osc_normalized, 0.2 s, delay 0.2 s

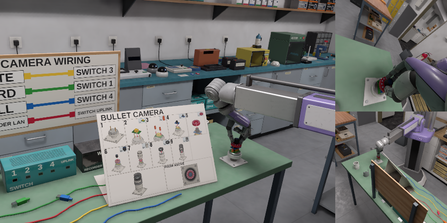R 620 -215 100, 0 0 -100, -84 -54 0, 17, tips 13 30 122, 24 63 123, 6 63 123, -7 29 65, -17 31 57. Base. Camera 300 890 604, 47 -81 -35, -85 -53 8

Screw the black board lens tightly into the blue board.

[-0.002, 0.000, -0.004, 0.004, -0.003, 0.611, 0.44, 0.000, 0.000, 0.000, 0.000, 0.000, 0.000, 0.000, 0.000, 0.000, -0.005, 0.003, 0.022, -0.003, 0.006, 0.023, 0.000, 0.000, 0.000]
